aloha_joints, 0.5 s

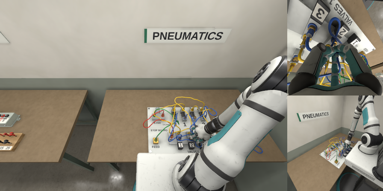R joints 42 32 137 40 22 -157, 333 -166 106, 9 25 -96, 22 94 26, 8, tips 0 -6 141, 9 -2 145, 10 11 144, -10 11 144, -9 -2 145. Torso joints 842. Base. Camera 18 185 933, 64 0 -77, 0 -100 0
[0.740, 0.558, 2.384, 0.697, 0.387, -2.745, 0.05, 0.000, -0.006, 0.141, 0.009, -0.002, 0.145, 0.010, 0.011, 0.144, -0.010, 0.011, 0.144, -0.009, -0.002, 0.145, 0.842, 0.000, 0.000, 0.000]

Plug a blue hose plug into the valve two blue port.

[0.744, 0.609, 2.368, 0.755, 0.367, -2.812, 0.05, 0.000, 0.006, 0.132, -0.021, 0.006, 0.119, -0.008, -0.012, 0.122, 0.009, -0.011, 0.122, 0.020, 0.007, 0.120, 0.842, 0.000, 0.000, 0.000]
